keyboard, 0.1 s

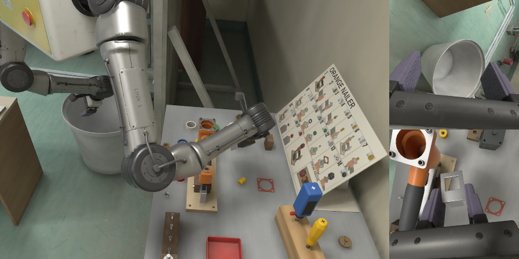R 177 692 734, -20 85 50, 91 -2 41, 33. L -417 904 1119, -65 72 24, -31 -54 78, 94. Base. Camera 891, 5 67 74, 100 -8 0

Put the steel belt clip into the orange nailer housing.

R> a6 r15 s15 i2 e2 j1 x33
